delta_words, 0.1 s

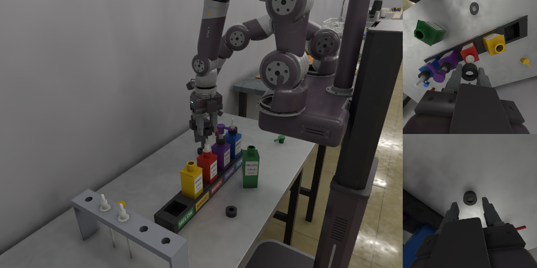R -20 633 1128, 0 100 0, -44 0 90, 56. L 5 440 873, 0 100 0, -92 0 -40, 37. Base. Camera 688, -1 46 89, 100 3 0

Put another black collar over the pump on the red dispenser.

R right 0 L down 4 tipaway 0 close 37 B500500500
